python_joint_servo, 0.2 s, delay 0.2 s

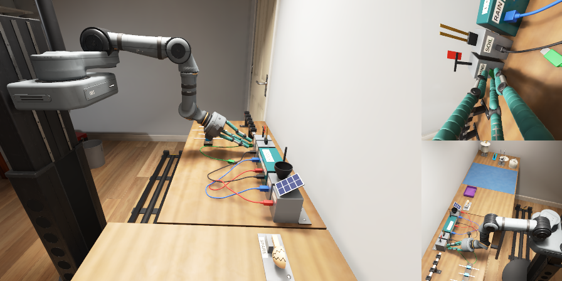R joints -62 57 88 95 26 -73 -130, 701 160 61, 86 -2 -50, -26 -86 -43, 19. Torso joints 889. Base. Camera 578 -666 457, -4 90 -42, 100 5 -1
arm.servo_j([-1.082, 1.001, 1.532, 1.654, 0.454, -1.282, -2.261])
arm.gripper.move(0.019)
torso.move(0.889)
base.move(0.000, 0.000, 0.000)

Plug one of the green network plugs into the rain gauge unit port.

arm.servo_j([-1.044, 0.956, 1.536, 1.598, 0.441, -1.222, -2.288])
arm.gripper.move(0.010)
